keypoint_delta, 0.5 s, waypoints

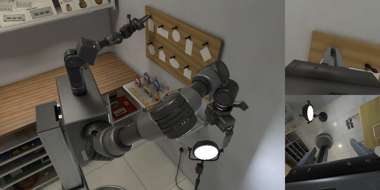R 269 690 590, 0 100 0, 37 0 -93, 110. L 20 614 1663, 77 -31 55, 58 0 -81, 13. Base. Camera 1209, -2 63 77, 100 3 0

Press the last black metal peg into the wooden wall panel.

R503501502499500500499500500 L515505510495502510509502490 B500500500
